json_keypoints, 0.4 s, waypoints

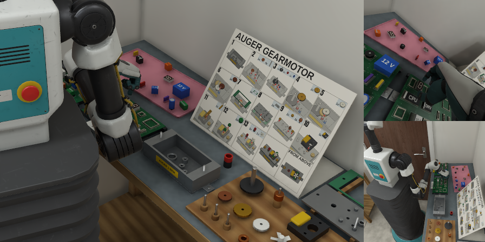R 338 -384 49, -2 -1 -100, 27 -96 1, 19, tips 14 23 124, 15 70 125, 7 44 70, -10 41 63, -22 39 57. Base. Camera -1094 127 1039, 73 -36 -58, -40 -91 6
{"arm": {"points": [340.1, -382.1, 169.5, 333.0, -365.0, 49.4, 343.5, -402.0, 49.6], "thumb": [13.9, 23.2, 124.0], "index": [15.2, 69.6, 125.3], "middle": [6.5, 43.8, 70.5], "ring": [-9.8, 41.1, 62.7], "little": [-21.8, 39.3, 57.2]}, "base": [0.0, 0.0, 0.000]}

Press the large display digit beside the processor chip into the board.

{"arm": {"points": [336.3, -382.9, 169.2, 326.5, -349.0, 52.9, 337.0, -385.7, 47.7], "thumb": [13.9, 22.7, 124.1], "index": [15.1, 70.1, 125.3], "middle": [6.5, 43.9, 72.5], "ring": [-9.8, 40.9, 65.7], "little": [-21.6, 39.3, 58.3]}, "base": [0.0, -0.1, 0.000]}
